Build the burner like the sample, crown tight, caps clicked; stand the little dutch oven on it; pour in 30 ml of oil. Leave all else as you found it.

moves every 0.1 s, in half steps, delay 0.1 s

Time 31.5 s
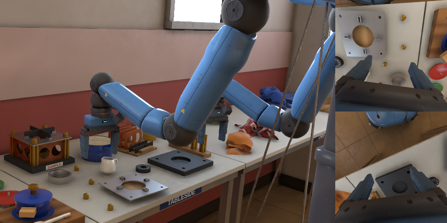C513 R546617646500600500419500442094e607583600 L450618591500600500419500442094e511578544

hold
R501488508503498503500 L510490497505506503500
R501468523511492509500 L522474491515514506500
R501450535518488515500 L535462484523522507500
R502438546521486520500 L544456481528528510500
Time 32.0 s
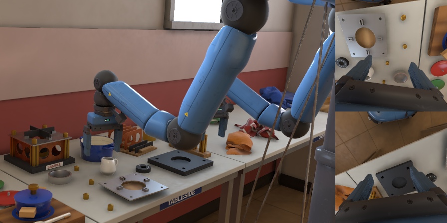C513 R546611651493600507422499438094e608583600 L454613589497599510413502450094e517582538

R502436550525484524500 L548458480529530512500
R500440552525484524500 L548462480528530510500
R500442559524484522500 L551466477528530510500
R501440567523486520500 L559470474528530510500
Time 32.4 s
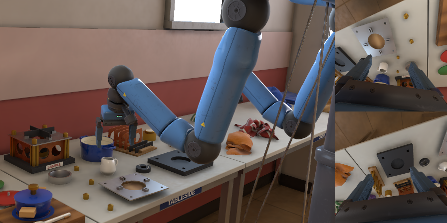C513 R546597663474594523431498428094e610583602 L465604584493594534404503473094e529586528

R501448563521488518500 L558476477526528510500
R502462550516490516500 L548484480521522508500
R502478531511494509500 L531492486514514504500
hold
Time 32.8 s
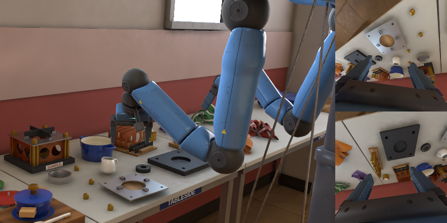C513 R546588674462587532436500423094e611583605 L476600580495587549401500490094e542588520

L500500500
R498500501 L498500501500500500500
hold
L487508506499496498500
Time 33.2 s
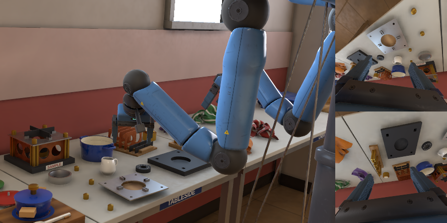C513 R546588674462587532436500423094e611583605 L476600580495587550400500490094e542588520

L470520516497490499500
L447532530497482499500
L427542541497476499500
L417546544495472497500
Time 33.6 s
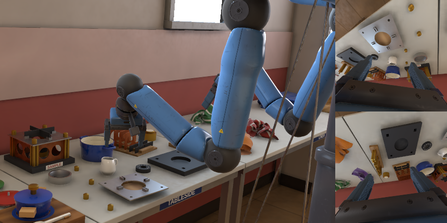C513 R546588674462587532436500423094e611583605 L462609587489588547403501475094e535587523

L416548544495470497500
L416548546496470499500
L416548544496470499500
L416548544495472497500
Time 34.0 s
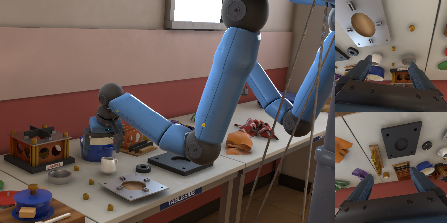C513 R546588674462587532436500423094e611583605 L443620597481590540411502454094e523584532

L416548544495472497500
L416548544496470499500
L416548544496470499500
L421548542496470499500
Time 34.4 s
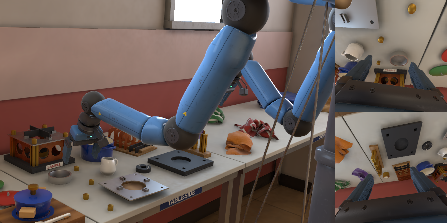C513 R546588674462587532436500423094e611583605 L427630606476591533422502438094e508577543

L430544537496470499500
L441542532496472499500
L457538522497480499500
L475532512498490501500
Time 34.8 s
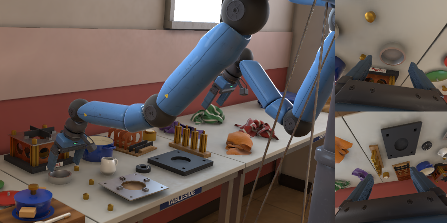C513 R546588674462587532436500423094e611583605 L414639613472593525435501424094e494565554

L489516504
L498502501500498500500
hold
hold
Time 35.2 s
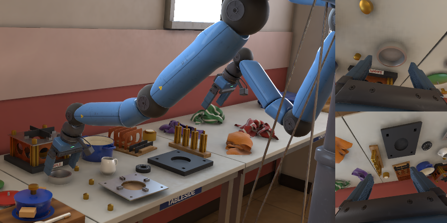C513 R546588674462587532436500423094e611583605 L412641613471593524437500423094e491562556

L502512499
L502522499
L500522500
L500516500
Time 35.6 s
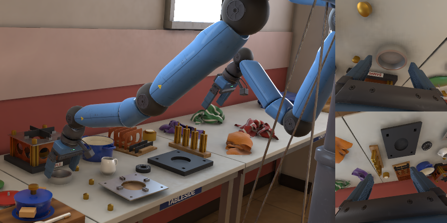C513 R546588674462587532436500423094e611583605 L412646613471593523437500423094e490561557

L500508500
hold
hold
L500500500500500500460
L500500500500500500460
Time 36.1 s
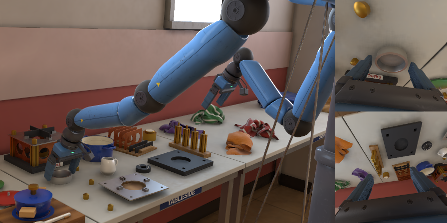C513 R546588674462587532436500423094e611583605 L412647613471593524437500423094e489560557

L500498500500500500460
hold
hold
L500500500500500500460
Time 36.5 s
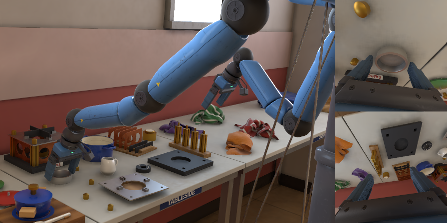C513 R546588674462587532436500423094e611583605 L412647613471593523437500423078e489560557

L500500500500500500490
L500500500500500500490
L500500500500500500490
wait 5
L508476504500506500500
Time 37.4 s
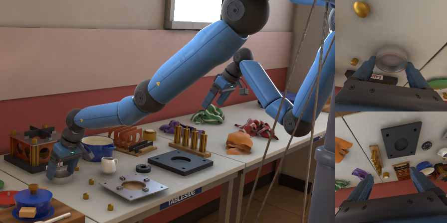C513 R546588674462587532436500423094e611583605 L412647613471593524437500423078e489559557

L520450510500514500500
L538432521500522500500
L554424531500528500500
L575440543500532500500
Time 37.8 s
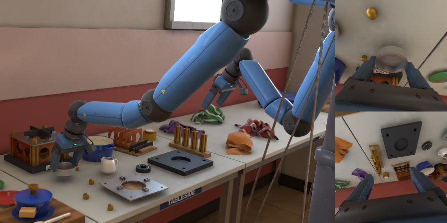C513 R546588674462587532436500423094e611583605 L418635617474593527427500431078e498568554

L590466551502536499500
L596486555502534499500
L598494556500532500500
L598498556500532500500
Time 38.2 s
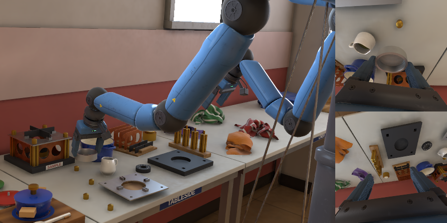C513 R546588674462587532436500423094e611583605 L441628630483593533411500455078e508573554

L598500554500530500500
L598498554500530500500
L599498552500530500500
L600498554501530497500
